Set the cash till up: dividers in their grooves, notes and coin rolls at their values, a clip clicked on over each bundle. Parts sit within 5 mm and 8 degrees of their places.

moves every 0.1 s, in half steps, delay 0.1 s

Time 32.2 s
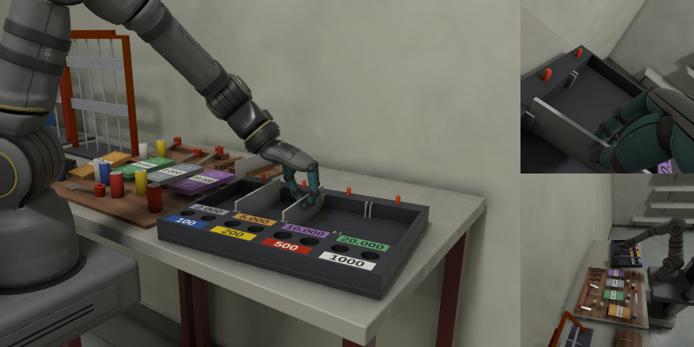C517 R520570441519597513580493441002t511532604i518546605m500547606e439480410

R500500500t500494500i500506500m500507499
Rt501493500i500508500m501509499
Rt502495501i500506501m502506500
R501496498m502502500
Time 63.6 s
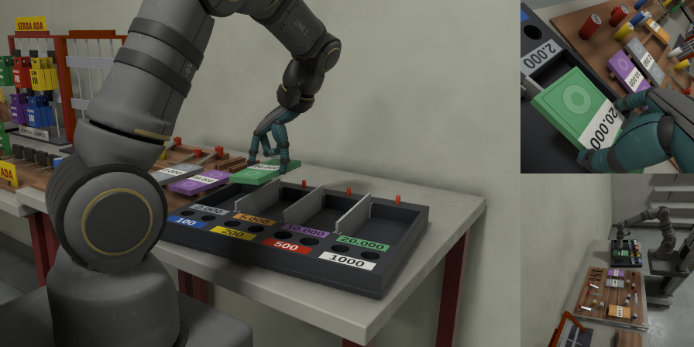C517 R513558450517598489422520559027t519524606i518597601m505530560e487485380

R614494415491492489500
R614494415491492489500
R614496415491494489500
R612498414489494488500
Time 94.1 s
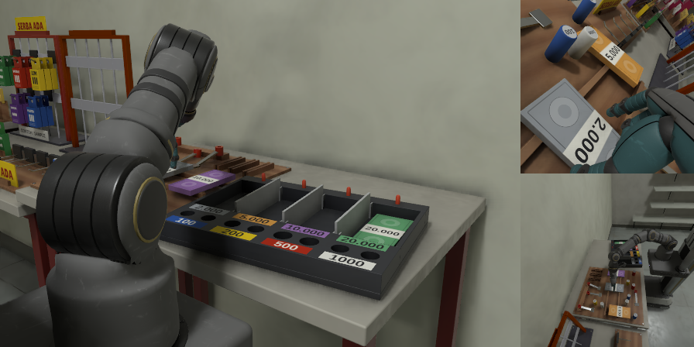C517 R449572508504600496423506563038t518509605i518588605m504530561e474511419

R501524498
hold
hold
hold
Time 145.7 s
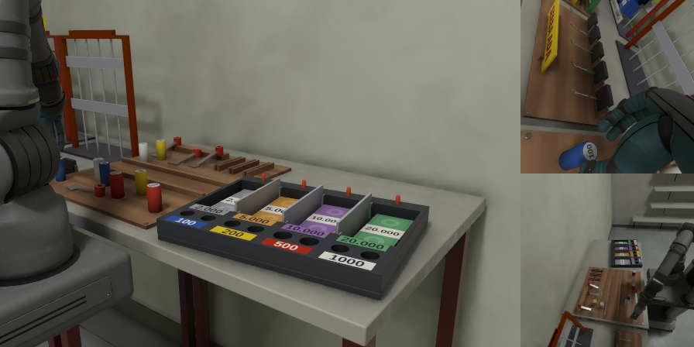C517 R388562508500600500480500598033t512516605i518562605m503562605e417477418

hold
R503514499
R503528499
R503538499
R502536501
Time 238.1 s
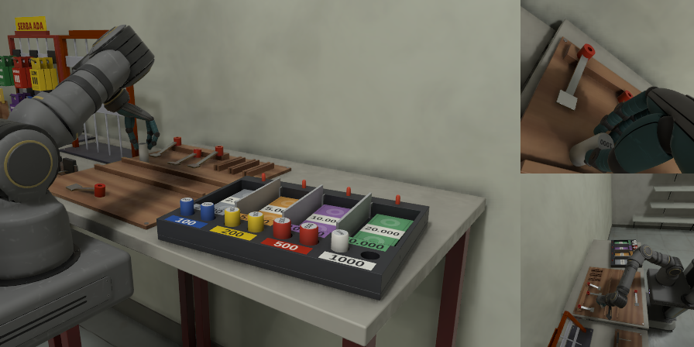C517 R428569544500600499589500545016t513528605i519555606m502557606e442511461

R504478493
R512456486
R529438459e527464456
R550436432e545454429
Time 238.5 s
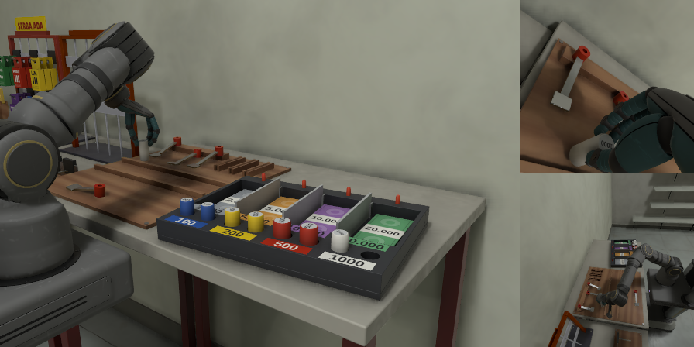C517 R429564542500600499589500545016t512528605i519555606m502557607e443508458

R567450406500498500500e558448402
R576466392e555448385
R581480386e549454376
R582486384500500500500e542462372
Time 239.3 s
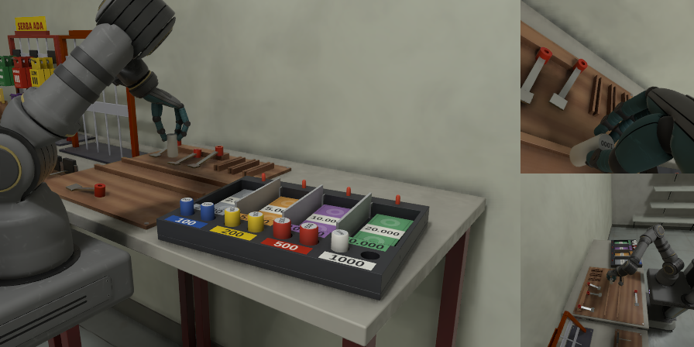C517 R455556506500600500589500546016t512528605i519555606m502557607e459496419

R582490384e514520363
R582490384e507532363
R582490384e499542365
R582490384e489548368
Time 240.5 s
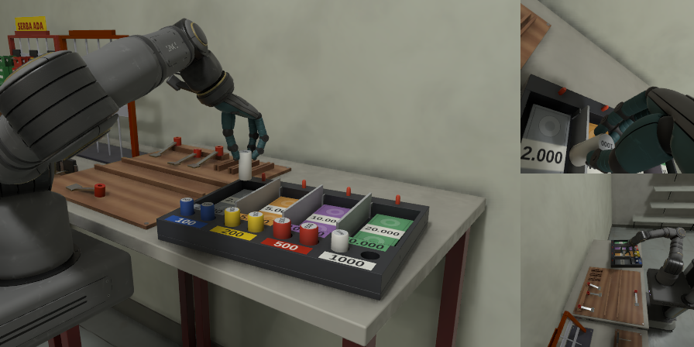C517 R497552449499600500589500546016t512528605i519555606m502557607e449519362

R581492386
R582492387e471542468
R582490387500498500500e479540477
R581490386e487534484
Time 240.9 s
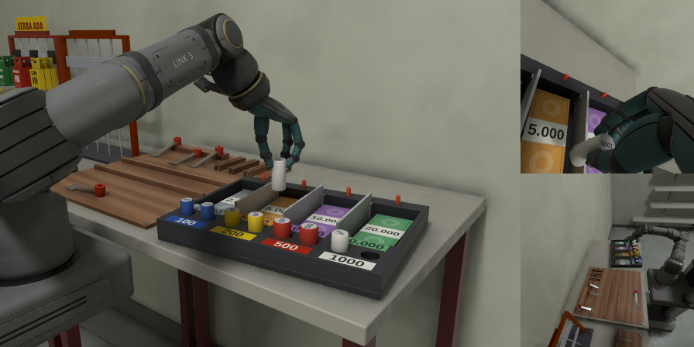C517 R511551430499600501589500546016t512528605i519555606m502557607e444527355

R581492386e492526490
R581494386498500499500e499522494
R580498387e507520500
R579504389e512516503
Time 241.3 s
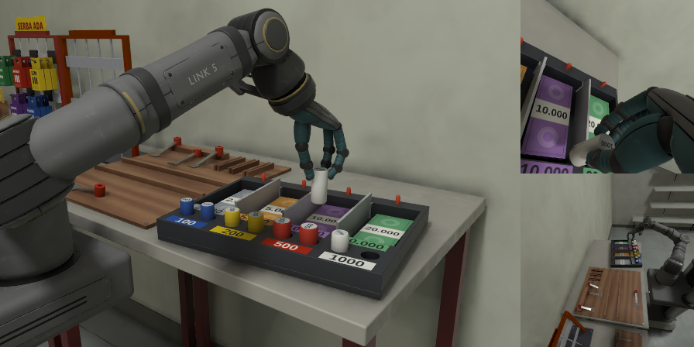C517 R524550411499600501588500547016t512528605i519555606m502557607e443531354

R574522396e514520504
R565540409e518528505
R545554439
R525558469
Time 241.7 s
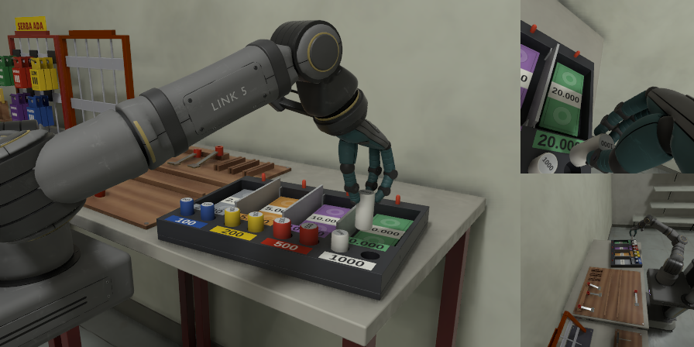C517 R536555395499600501588500547016t512528605i519555606m502557607e446535355

R509542489
hold
hold
hold
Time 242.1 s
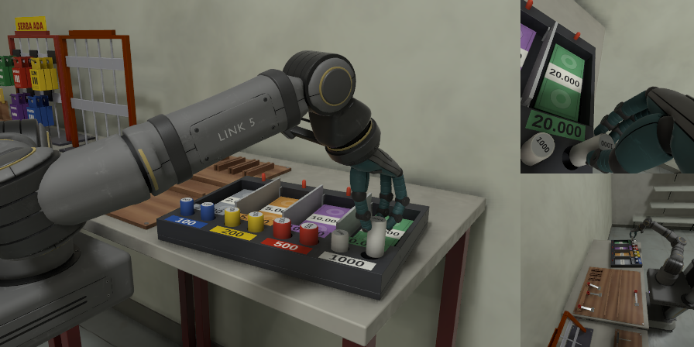C517 R537561393499600501588500547016t512528605i519555606m502557607e445538354

hold
hold
hold
R499498504
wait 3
R499498502
R496500502499500502500
R492500502496500502500
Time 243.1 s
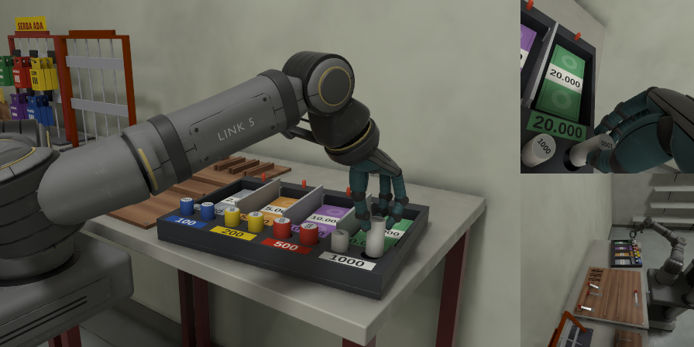C517 R537561394500600501588500547016t512528605i519555606m502557607e445538354

R492504502
R494506501
R499508502
R501510503
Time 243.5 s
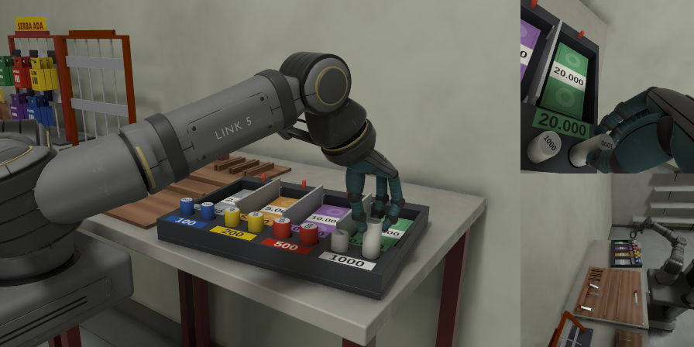C517 R536562394499600499588502547016t512528605i519555606m502557607e444538354

R502510501
R500512500
R500510500
R499512502
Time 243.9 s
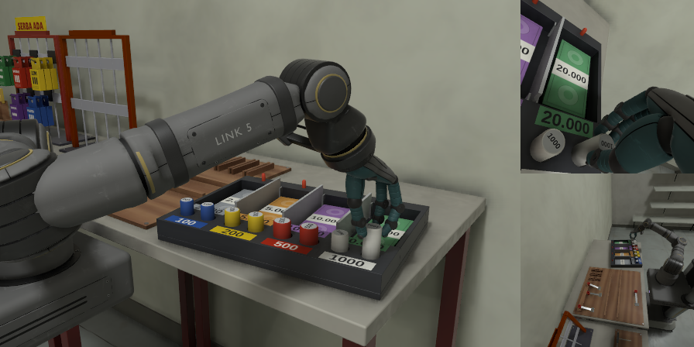C517 R536564394499600499588502547016t512528605i519555606m502557607e444538354

R501512503
R501512503
R501512503
R499510502
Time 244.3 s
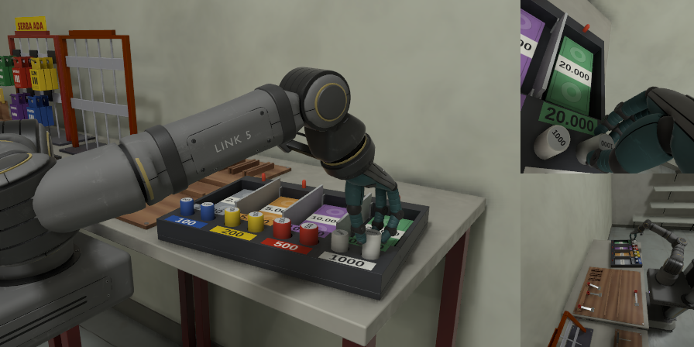C517 R536566394498600499588502547016t512528605i519555606m502557607e444539353

R500510500
R500510500
hold
hold
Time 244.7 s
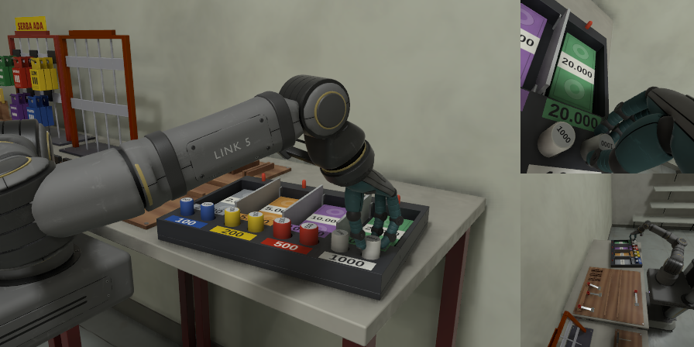C517 R536568394499600499588502547016t512528605i519555606m502557607e443540353

hold
R501502503t500506498i500497499m500497499
Rt500501500i500501500m500499500
Rt500499500m500501500
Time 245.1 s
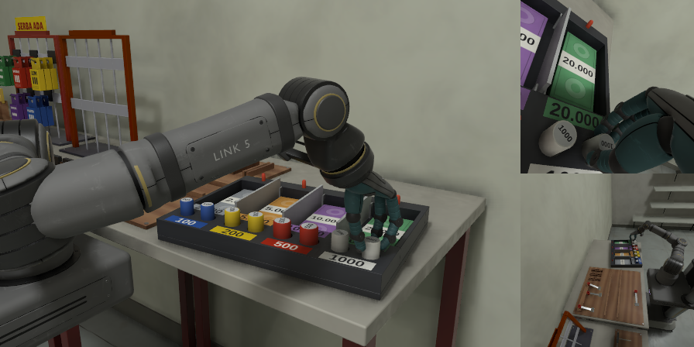C517 R536568394499600499588502547017t511527605i519555606m502557607e443540353

Rt500499500i500502500m500502500
Rt500498500i500503500m500503500
Rt500498500i500503500m500503500
Rt501492499i500505499m501505499
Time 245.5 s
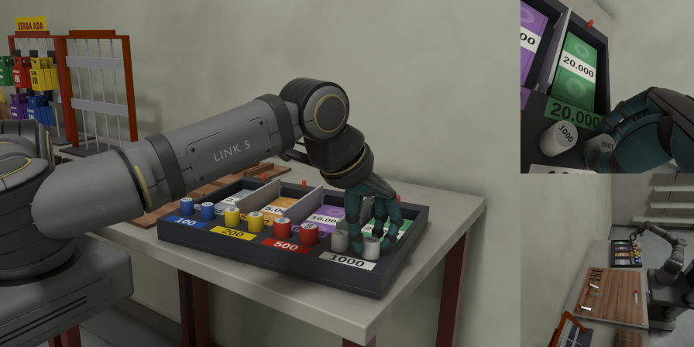C517 R536569394499600499588502547022t511524605i519558606m502560607e443540353

Rt501494499i499502499m501501499
Rt501496499m501499499
Ri499499500
hold
hold
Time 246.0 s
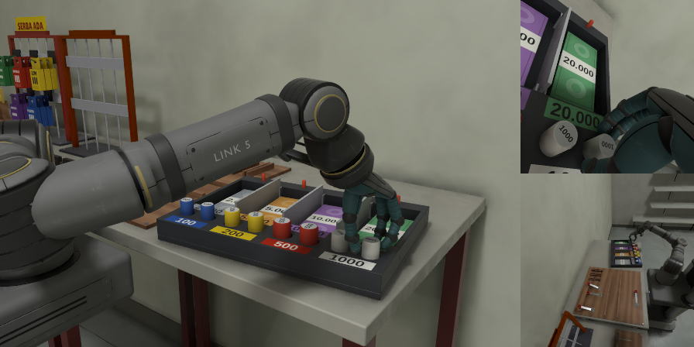C517 R536569394499600499588502547028t512519604i518560605m503560606e443540353

R502476501t500497500i500503500m501502500e503494502
R499452504i500503500e507482504
R492434526500498500500e512472508
R482432553e509466508
R469448587500496500500e509470508
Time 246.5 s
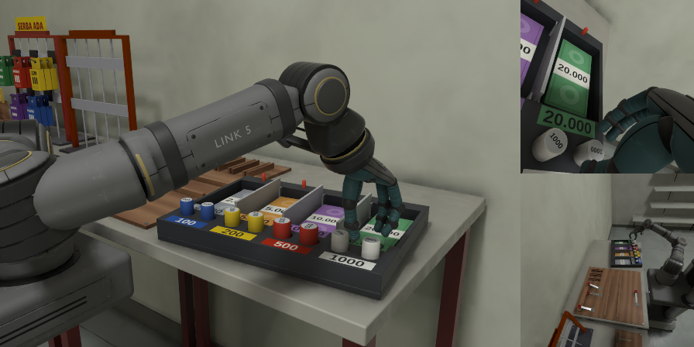C517 R535561396499600499588502548033t512517604i518562605m504562606e445536354

R459466612500494500500e511474509
R454484628500494500500e517482511
R450498633502494501500
R451504635502494501500
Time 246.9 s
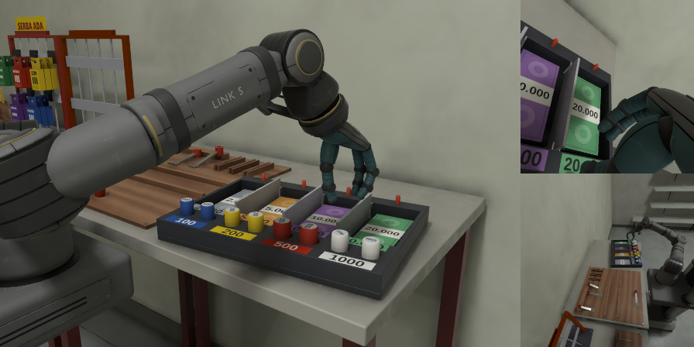C517 R528555413499600499587502550033t512516604i518562605m504562606e447532356

R451506635502492501500
R451506635500492500500e538476533
R450506633501492498500e542478538
R450506633501494498500e548478547
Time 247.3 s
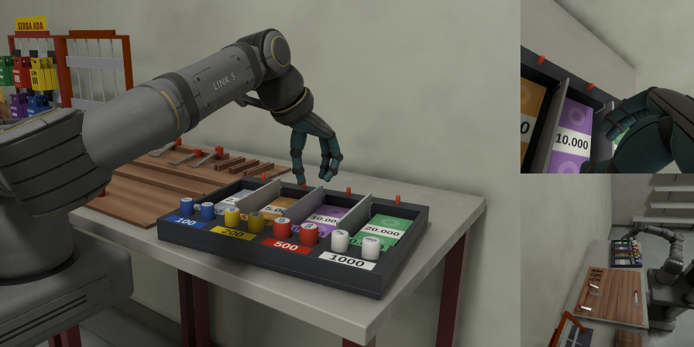C517 R519556436499600499585502553033t512516604i518562605m504562606e453528361

R449506634503494499500e552474556
R451506635502494501500e555472565
R451506635502492501500e554470574
R452506634500492500500e553470583
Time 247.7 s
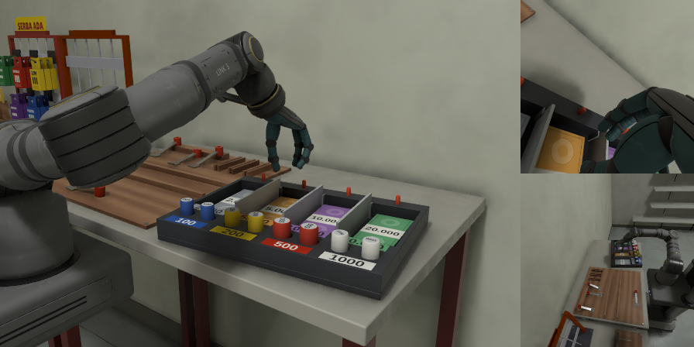C517 R511558458499600499583501556033t512516604i518562605m504562606e462523372

R450504633501492498500e550472591
R450506633501494498500e546476598
R449504634503494499500e541478604
R449506634500494500500e534480611
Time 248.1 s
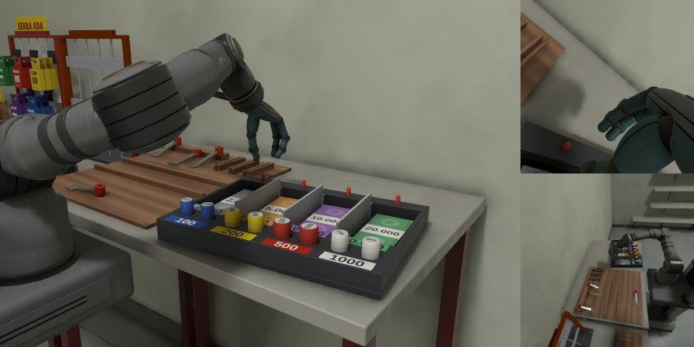C517 R502559480500600499580501559033t512516604i518562605m504562606e470519388

R450504633500494500500e528486617
R450506633501494498500e519488620
R450506633503492499500e511496620
R450506633e502498624
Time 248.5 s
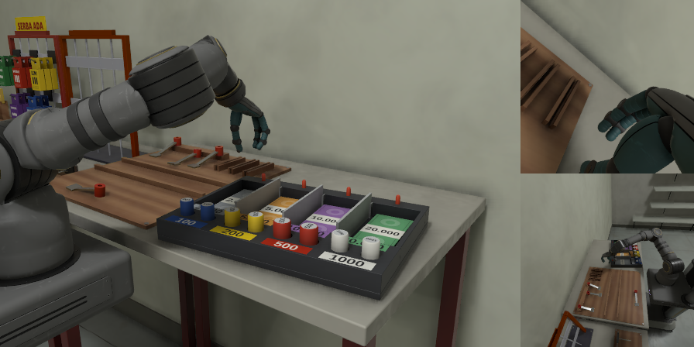C517 R494560502500600499578501562033t512516604i518562605m504562606e473516408

R450504633503492499500e495506626
R450504633501494498500e484510629
R450506633501492498500e474514629
R451510631e464520627
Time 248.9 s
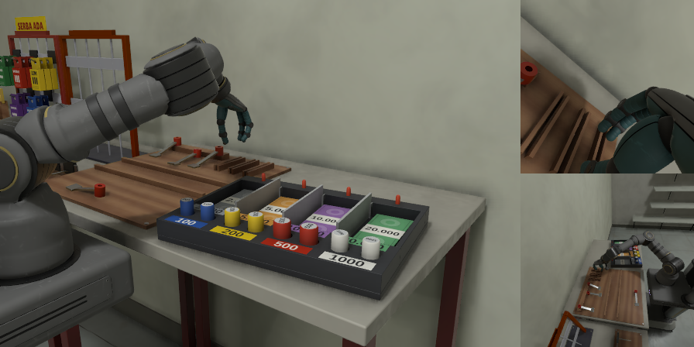C517 R485560524500600499576500565033t512516604i518562605m504562606e471518430

R453514625501494498500e455526622
R461522602501494498500e457526597
R473526573
R486520539
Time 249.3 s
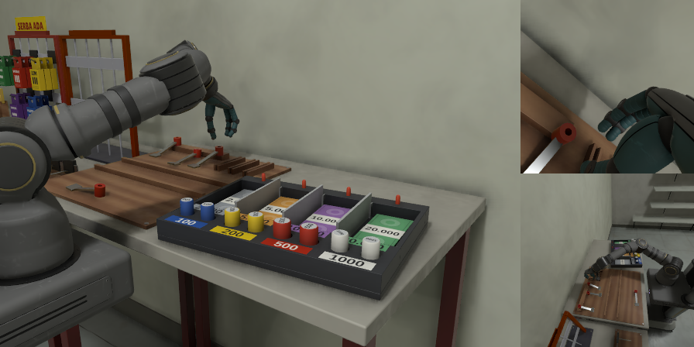C517 R477563544501600499574500568033t512516604i518563605m504562606e464522448

R496512517
hold
hold
hold
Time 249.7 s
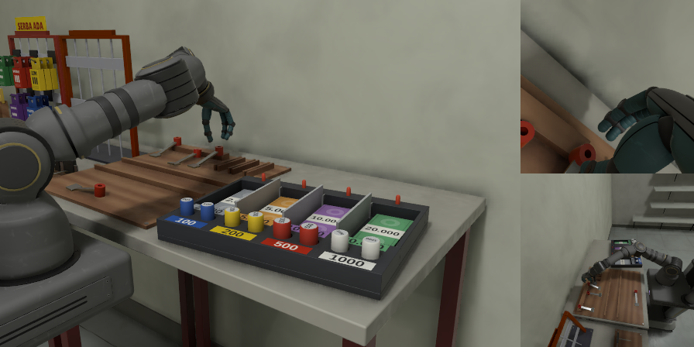C517 R476565548501600500573500568033t512516604i518563605m504562606e463523450

hold
hold
R501498498
R502498497
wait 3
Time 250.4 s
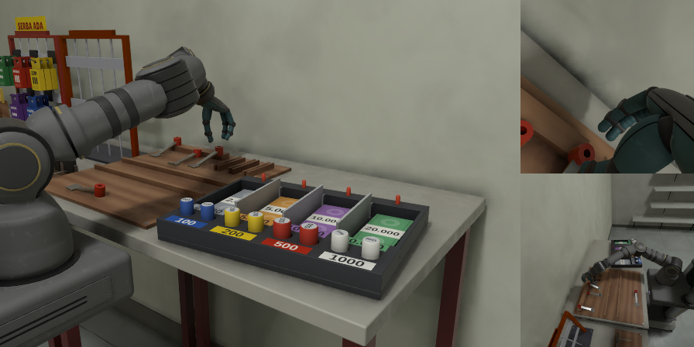C517 R476565547501600500573500568033t512516604i518563605m504562606e463523449

R498512499
R498526499
R499534497
R501534498
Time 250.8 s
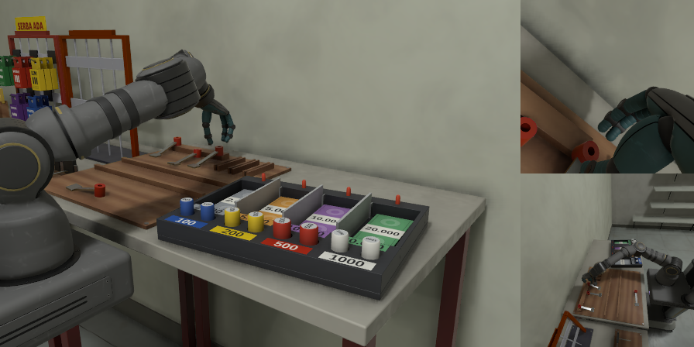C517 R476569547501600500573500568033t512516604i518563605m504562606e463523449

R499522497501500503500
hold
hold
R500500500500500500500
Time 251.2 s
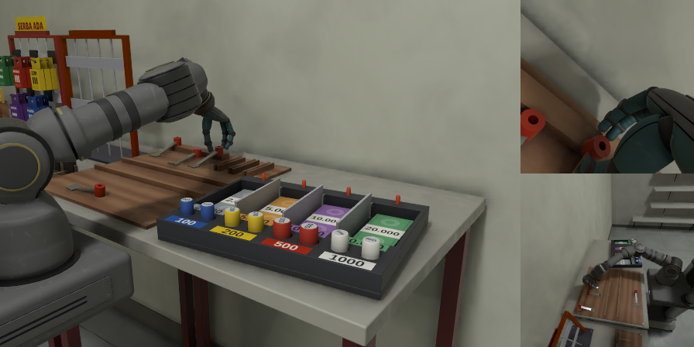C517 R476571547500600500573500568033t512516604i518563605m504562606e464524449

hold
hold
Rt500505501i501497501m499497501
Rm499496501
Rt500506501i501497501
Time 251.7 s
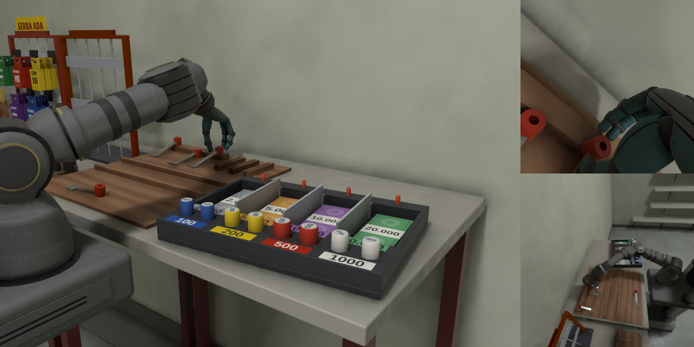C517 R476572547500600500573500568031t512518605i518562606m503561606e464524449

Rt501508500i501496500m500495499
Rt501509499i500496500m500494499
Rt502509499i500495500m500494499
Rt501509499i499495500m500495499
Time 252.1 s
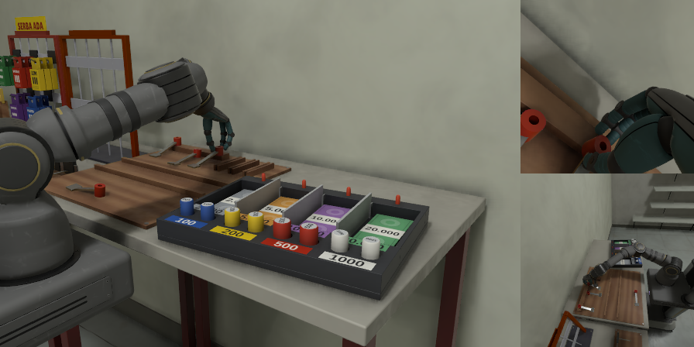C517 R476572547500600500573500568017t513526605i519557606m503555606e464524449

Rt501510498i499495499m500494498
Rt500511497i499493498
Rt499512497i500493498
Rt498512497
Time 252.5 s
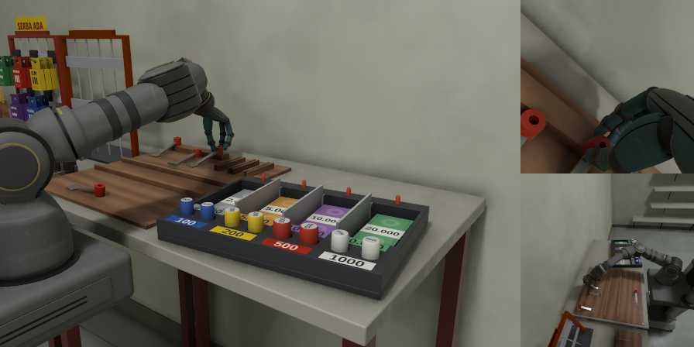C517 R476572547500600500573500568013t514529605i518554606m502555606e464524449

hold
hold
hold
R503478495
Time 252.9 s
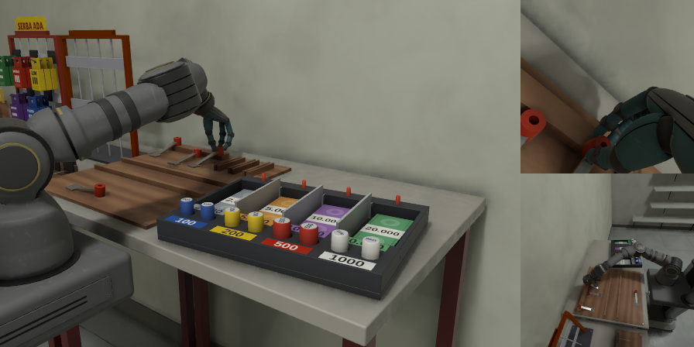C517 R476571547500600500573500568012t513529605i519553606m502555606e464524449

R509456487e504486486
R528438461500498500500e518478459
R548436431500496500500e532474430
R565448406500494500500e540474404
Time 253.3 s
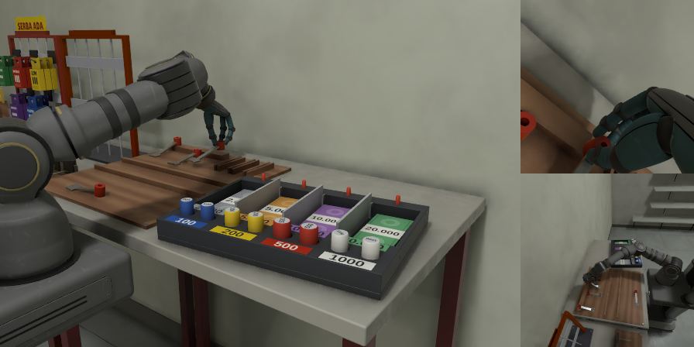C517 R478565544500600500573500569012t512530605i519553606m502556606e466521444

R572462392500492500500e541482391
R576474385500492500500e536490385
R577480383499492502500e529498385
R579484384499492502500e521502389
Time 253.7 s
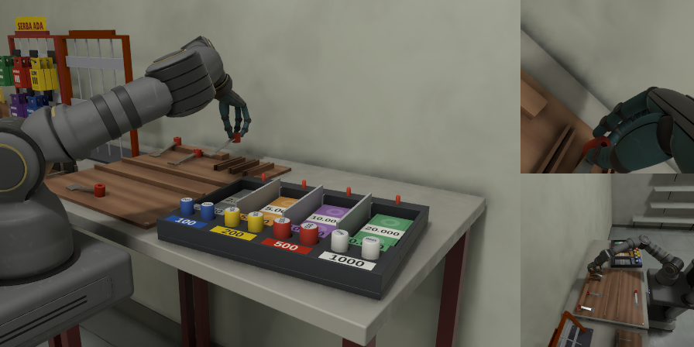C517 R490559526500600500570500572012t512530605i519553606m502556606e473519425

R579486384499492502500e513508393
R579486384500492500500e506512396
R577484383498492499500e500516402
R577484383497492501500e496518408
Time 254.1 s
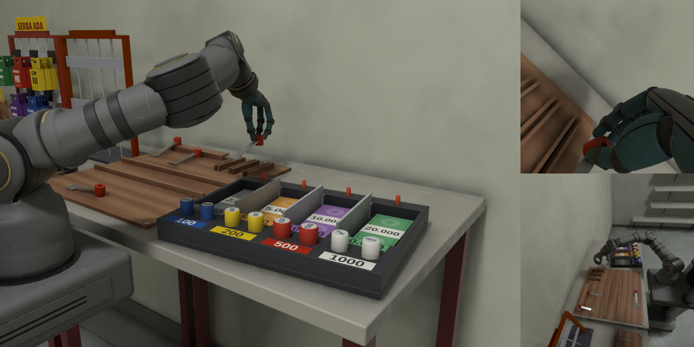C517 R504556507500600500566500575012t512530605i519553606m502556606e475521407

R577484383497492501500e494520419
R579486384499492502500e489520423
R579486384500492500500e488522432
R578486386500492500500e487520441
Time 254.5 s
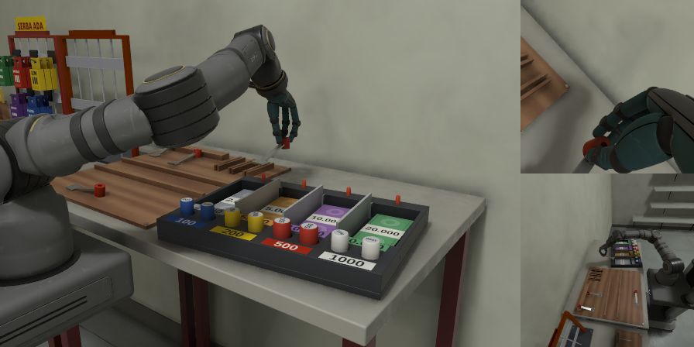C517 R517554488500600500562500578012t512530605i519553606m502556606e474524394

R579486384500492500500e488524449
R577492383499492502500e488524456
R576502385497492501500e492526466
R571520393e493530471
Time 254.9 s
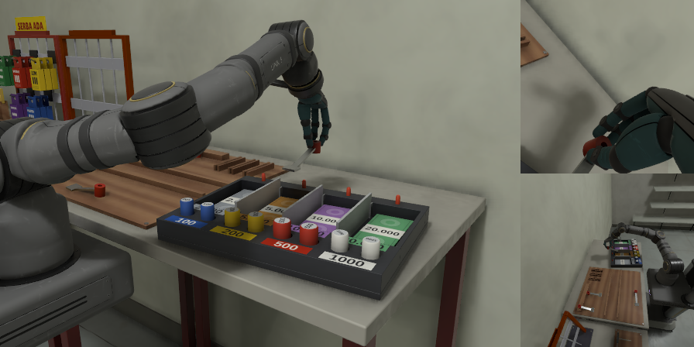C517 R530552469499600500558500581012t512530605i519553606m502556606e472528386

R564538408498494499500
R544552438
R525556466
R508540488
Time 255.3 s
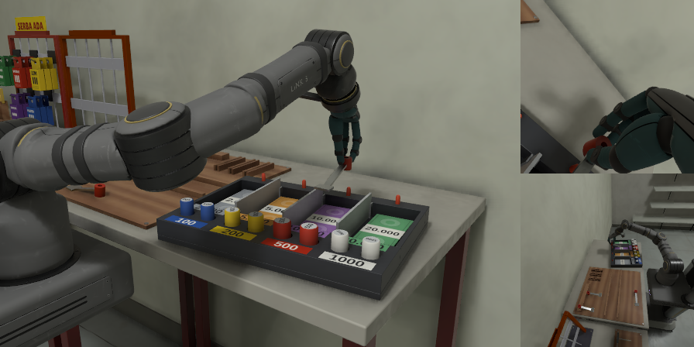C517 R540558454500600500556500583012t512530605i519553606m502556606e471534382

R501522498
hold
hold
hold
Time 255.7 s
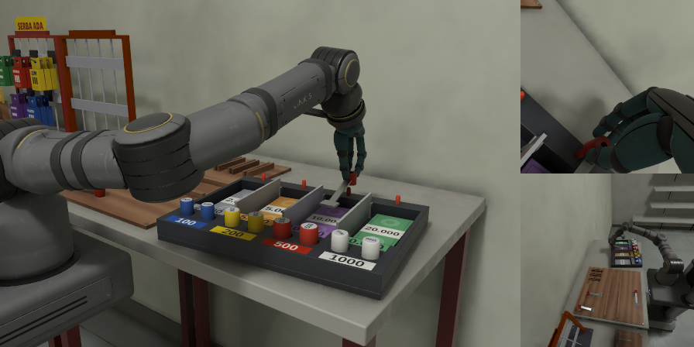C517 R541562454500600500556501583012t512530605i519553606m502556606e471535382

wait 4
R499500502
hold
hold
hold
R499500502499496502500
R499500502497488501500
R499502502496486502500
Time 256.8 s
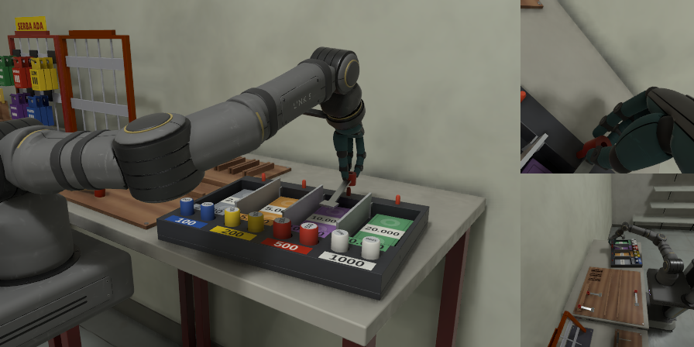C517 R540562454499600499554501584012t512530605i519553606m502556606e471535382

R499506502
R499510502499494502500
R499512502500498500500
R499514502
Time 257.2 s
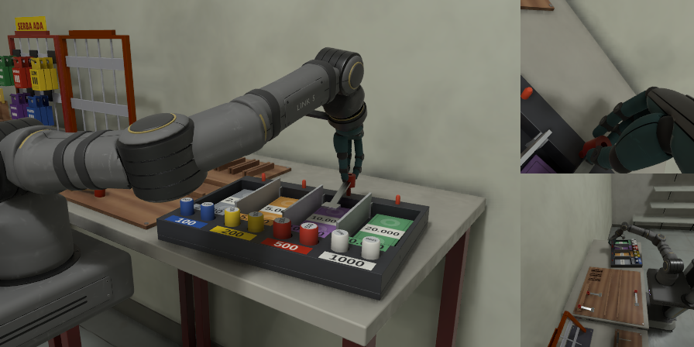C517 R540563454499600498550502587012t512530605i519553606m502556606e472535383

R499514502
R500514500
R500512500
R500510500
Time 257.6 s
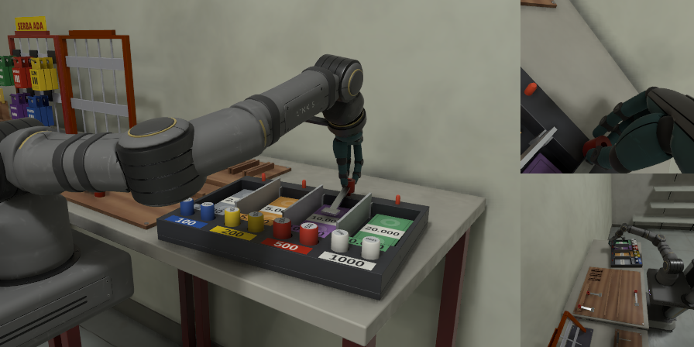C517 R540566454499600498550502587012t512530605i519553606m502556606e472536382

hold
hold
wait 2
R501502503498500499500
R501504503
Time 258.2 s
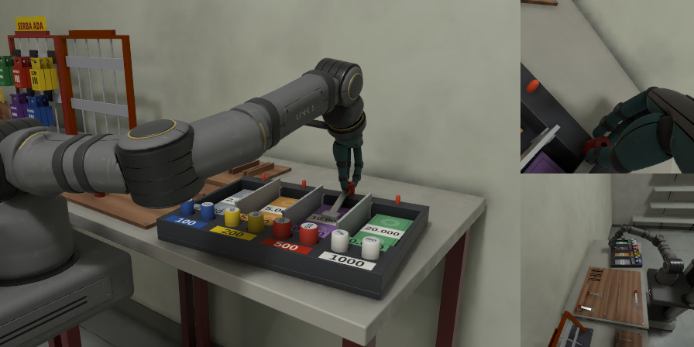C517 R540567454499600498550502587012t512530605i519553606m502556606e471537382

R501508503
R500510500e499510497
R500512500e498512496
R500516500e498512496
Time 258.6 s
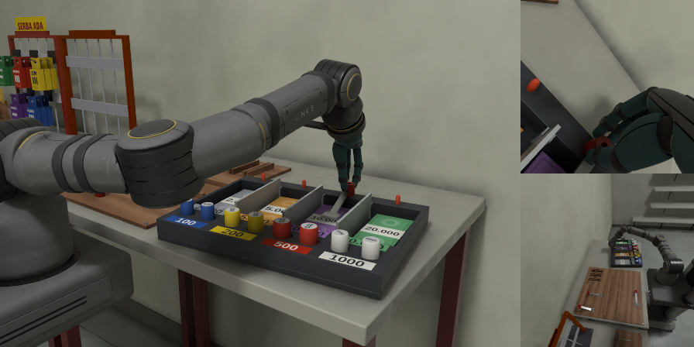C517 R540567454500600498550502587011t512529605i519552606m502555606e472537382

R502518501e500510500
R502518501e502510501
Rt500508498
hold
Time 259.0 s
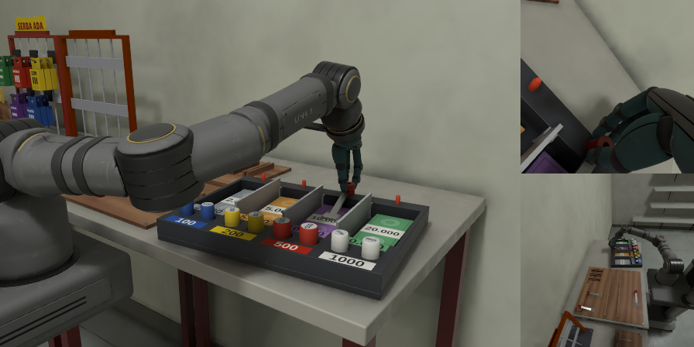C517 R540568454500600498550502587011t512530605i519551605m502555606e472538382

hold
Rm501495499
R503518499
hold
R503520499
R502524501
R502528501
